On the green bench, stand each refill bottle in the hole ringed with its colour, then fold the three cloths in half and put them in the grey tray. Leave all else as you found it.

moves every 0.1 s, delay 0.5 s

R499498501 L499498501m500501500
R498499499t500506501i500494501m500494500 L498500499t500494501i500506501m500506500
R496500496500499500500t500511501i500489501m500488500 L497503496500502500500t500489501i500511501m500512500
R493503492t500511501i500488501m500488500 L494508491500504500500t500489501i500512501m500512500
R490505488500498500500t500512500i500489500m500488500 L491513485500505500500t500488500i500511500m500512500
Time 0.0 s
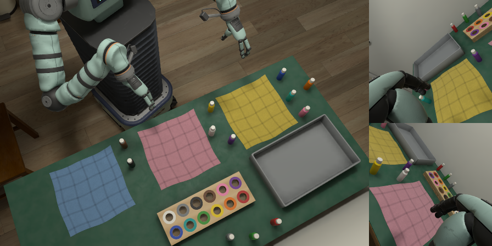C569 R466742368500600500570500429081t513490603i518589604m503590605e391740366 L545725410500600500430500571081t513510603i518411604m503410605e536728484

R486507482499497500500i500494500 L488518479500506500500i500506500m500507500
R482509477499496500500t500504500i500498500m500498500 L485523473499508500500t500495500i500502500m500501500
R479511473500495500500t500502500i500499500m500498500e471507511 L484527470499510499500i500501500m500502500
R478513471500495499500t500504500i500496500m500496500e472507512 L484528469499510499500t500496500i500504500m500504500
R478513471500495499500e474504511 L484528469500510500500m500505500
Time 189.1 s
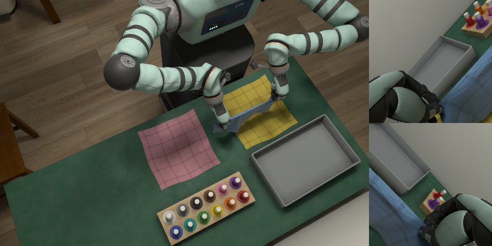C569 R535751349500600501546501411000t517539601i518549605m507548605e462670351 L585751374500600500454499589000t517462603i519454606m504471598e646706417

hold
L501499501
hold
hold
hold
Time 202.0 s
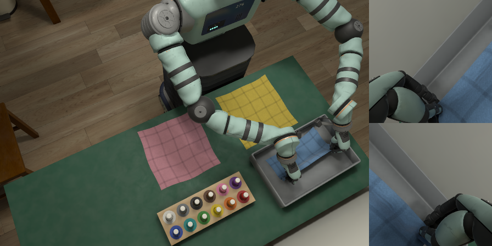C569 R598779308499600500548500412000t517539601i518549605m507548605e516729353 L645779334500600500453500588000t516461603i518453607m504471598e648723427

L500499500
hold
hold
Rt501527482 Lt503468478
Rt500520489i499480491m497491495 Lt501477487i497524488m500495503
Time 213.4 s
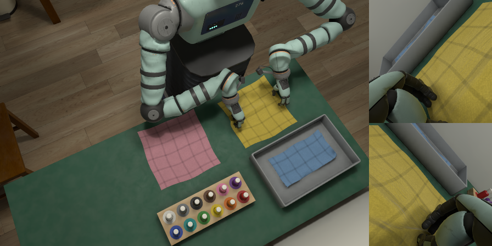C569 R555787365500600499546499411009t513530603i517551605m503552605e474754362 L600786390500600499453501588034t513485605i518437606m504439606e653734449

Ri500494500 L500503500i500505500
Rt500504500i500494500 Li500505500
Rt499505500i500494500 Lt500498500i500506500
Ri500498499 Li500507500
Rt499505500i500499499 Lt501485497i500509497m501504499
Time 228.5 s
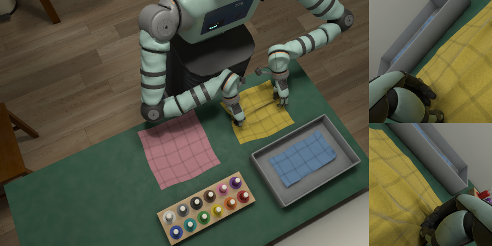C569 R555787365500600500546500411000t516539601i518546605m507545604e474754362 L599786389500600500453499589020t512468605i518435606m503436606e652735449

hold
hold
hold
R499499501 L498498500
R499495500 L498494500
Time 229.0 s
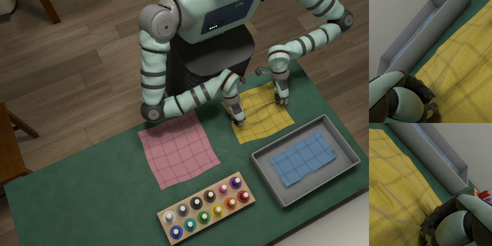C569 R555787365499600500546501411000t516539601i518546605m507545604e474755363 L599787389500600501453499588000t511455601i516445604m503441604e652735449

R499489500 L499489499500500500500e502493495
R500485500 L500485499i497520492m501509497
R500484500 L500484499
R500484499 L501484498t505475482
R501484498e504496495 L501485497i499521492
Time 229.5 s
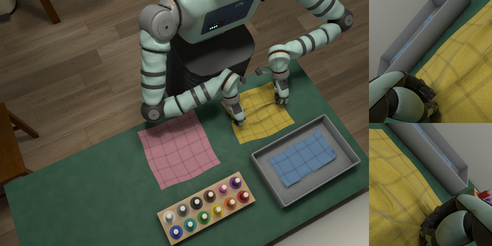C569 R555786365499600501546501411000t516538602i518546605m507545604e474755363 L599786389499600501453499588000t513454600i519445604m503445603e652735449

R501485497 L501484497
R502483496 L502482496
R502481495 L503481495t506474481
R503480494 L503481494i501522491
R504480493 L503480493m502509497
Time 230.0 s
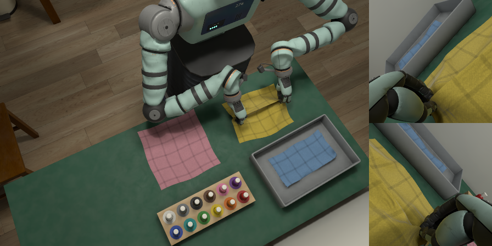C569 R555779364499600501546501411000t516539602i518546605m507545604e476755363 L600779388499600501453499588000t512453600i517445604m502446603e653732447

R503480493 L504480493t507474481
R503480493 L504480493
R503480493e508489489 L504480493
R503481493e506483484 L503481493m502510496
R503484495e504482484 L502485494
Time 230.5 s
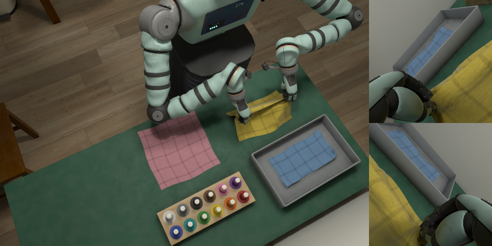C569 R557769361499600501546501411000t516538602i518546605m507545604e480753361 L601769385499600501453499588000t511453600i516445604m502446603e655726444

R501488497e502485488 L502489496
R500492499e500492493 L501493499
Re500498498
L499499501499500499500
hold
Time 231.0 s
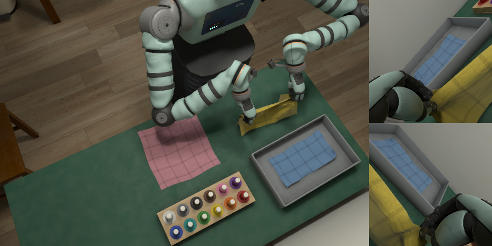C569 R559759357499600501546501411000t516538602i518546605m507545604e485748356 L604759381499600501453499588000t512453600i516444604m502446604e656719441

hold
hold
hold
hold
hold
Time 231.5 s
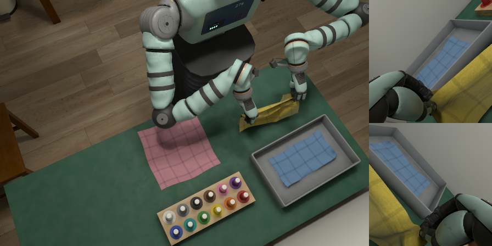C569 R560757356499600501546501411000t516538602i518546605m507545604e486743352 L604757380500600500453500588000t512453600i516444604m502446604e657717440

hold
hold
hold
hold
hold
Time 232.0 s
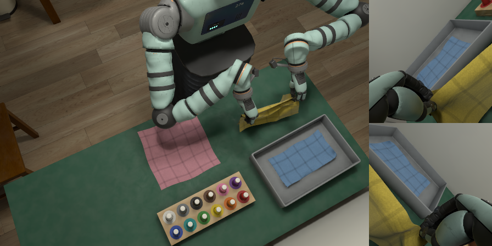C569 R560757356499600501546501411000t516538602i518546605m507545604e486743352 L604758380500600500453500588000t512453600i516444604m502446604e657717440

hold
hold
hold
R503499499500499499500 L504498499
R509499497 L510498498
R516498494 L517498496500499500500
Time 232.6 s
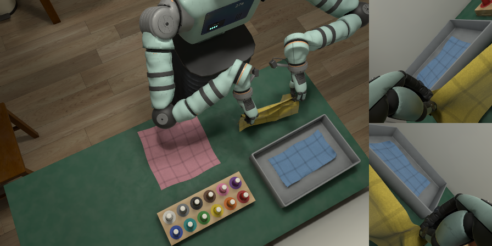C569 R560757356499600501546501411000t516538602i518546605m507545604e486743352 L604758380500600500453500588000t512453600i516444604m502446604e657717440

R522498491499500500500 L522497494
R524498489499499499500 L524498492500499500500
R523498487 L524499490
R520499486499499499500 L521499488
R517499485 L517499486
R514499483 L514499485
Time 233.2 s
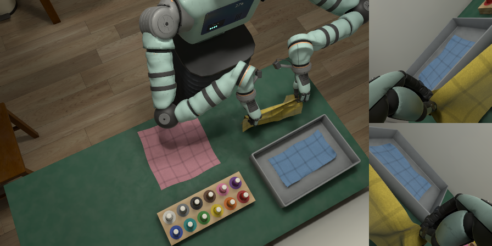C569 R564757355500600501547501412000t516538602i518546605m507545604e489744353 L608757379500600500453500588000t512453600i516444604m502446604e658716443

R512499483 L512499484
R510500482 L510500482
R509500481 L509500482
R508501481 L509501482
R508501481 L509502482
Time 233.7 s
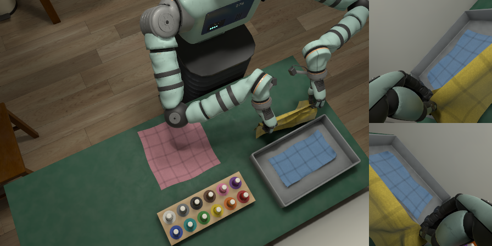C569 R576758347500600500548500412000t516538602i518546605m507545604e497741352 L621758372500600501452499588000t512453600i516444604m502446604e660714448

R508502483 L508503484
R507504485 L506503486
R506504486 L506504488
R505504488 L505505489
R505504488 L505505489
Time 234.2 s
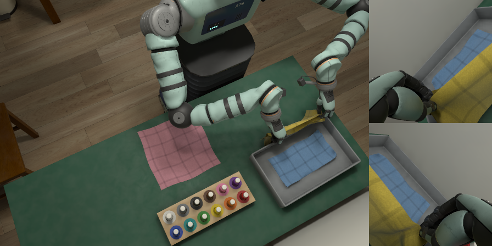C569 R583759337500600500548500412000t516538602i518546605m507545604e500737351 L627758362500600501452499588000t512453600i516444604m502446604e659715445

R505505488 L505505489
R505506488 L505506489
R504506488 L505506489
R504506488 L505506489
R505506489 L505506489
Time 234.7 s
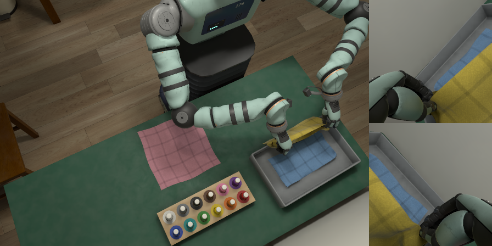C569 R587761329501600500548500412000t516538602i518546605m507545604e503735350 L631761354500600501452499588000t512453600i516444604m502446604e657717441

R505506489 L505506490
R504506489 L504506490
R504507490 L504506491
R503507490 L504506491
R503506491 L504506492
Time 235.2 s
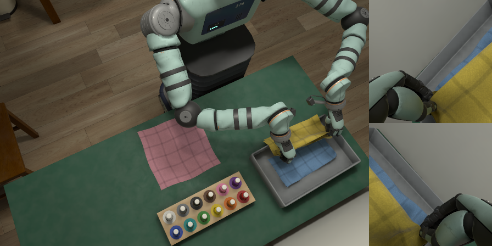C569 R591765322501600500548500412000t516538602i518546605m507545604e505733350 L635765348500600501452499588000t512453600i516444604m502446604e655720437

R503506492 L503506493
R503506493 L502506493
R502506493 L503506493
R502507493 L503507494
R502507493 L503507494
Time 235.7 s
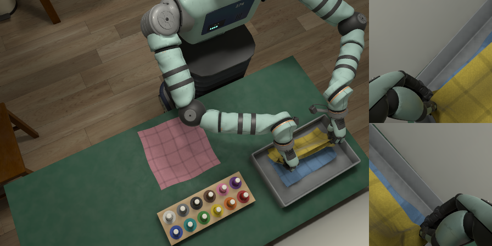C569 R594770316501600500548500412000t516538602i518546605m507545604e509732351 L638770342500600501452499588000t512453600i516444604m502446604e652722433

R502507493 L503507494
R502507493 L503506494
R503506493 L503505494
R503505494 L503505493
R502504494 L503504493
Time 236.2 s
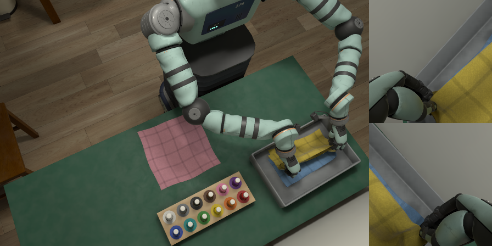C569 R597774312501600500548500412000t516538602i518546605m507545604e512731352 L640774338500600501452499588000t512453600i516444604m502446604e650724430

R502503493 L503503494
R502502493 L503502495
R501502495 L502502495
R500500498 L501500497
hold
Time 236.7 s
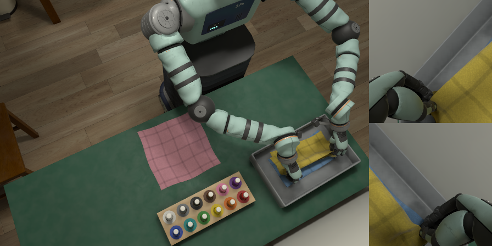C569 R599779308501600500548500412000t516538602i518546605m507545604e516730353 L643779334500600501452499588000t512453600i516444604m502446604e647726427

R498498501
hold
R498498501
R497494503 L498494503
R496489505 L497489505
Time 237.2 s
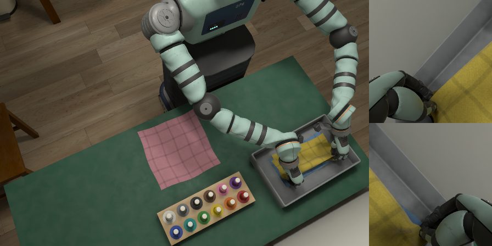C569 R601781304501600500548500412000t516538602i518546605m507545604e520728355 L644781331500600501452499588000t512453600i516444604m502446604e645726424

R495483508 L496483508
R494480510 L495479510e509490505
R493478510e492497492 L494478510
R494478510e493494493 L494479510
R494478510500501500500 L495478510
R494479510 L495478510
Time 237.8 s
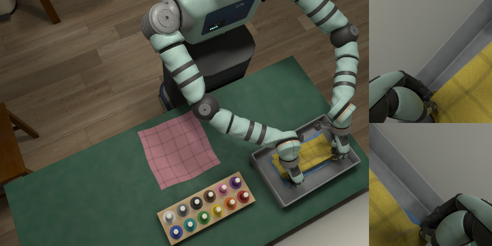C569 R600779305501600500548499412000t516538602i518546605m507545604e519728354 L644779331500600500452500588000t512453600i516444604m502446604e646726425

R494478510 L495478510
R494478510 L494478510500501500500
R493478510 L493478510
R493476511 L494476511
R492475513500501501500 L493475513
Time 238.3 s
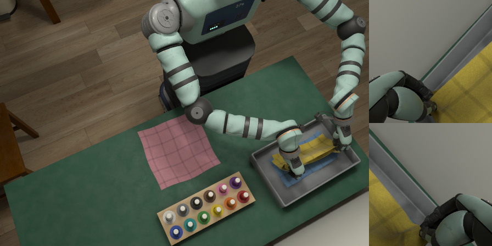C569 R598768310501600499548499412000t516538602i518546605m507545604e513728350 L641768336500600500452500588000t512453600i516444604m502446604e651720429

R490475514 L491475514
R486478516 L487477515
R480482517 L481481517
R473489517 L475488517500501500500
R469496518501501500500e476507495 L469494517
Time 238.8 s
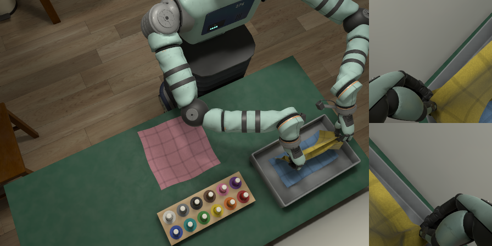C569 R595757316501600499547499412000t516538602i518546605m507545604e510727349 L639757342500600500453500588000t512453600i516444604m502446604e654715433

R467499517e475507496 L467497517
R466499517501501501500 L467499517
R466500518 L467500517
R467501518 L467500518
R469503519 L469502519
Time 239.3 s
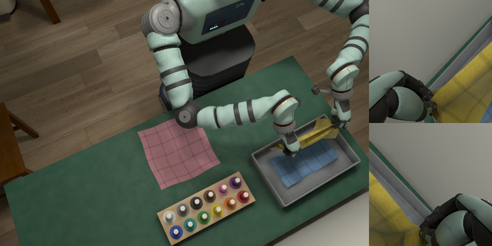C569 R586747324501600499547499412000t516538602i518546605m507545604e504728347 L630747350500600500454501589000t512453600i516444604m502446604e657710436

R472505521 L472504520500501501500
R476507522500501501500 L476507521
R480508522 L480509522
R484510523 L483510523
R486512523 L485511524
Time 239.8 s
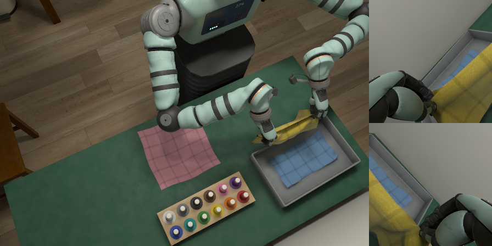C569 R569747334501600500546499411000t516538602i518546605m507545604e489732345 L613747359500600499454501589000t512453600i516444604m502446604e656709433

R486513524e492511506 L487511523
R486512524e492511507 L487512523
R487511523e493509506 L487512523
R488510522 L486510522e495516499
R490509517 L485508517500502499500e484553509
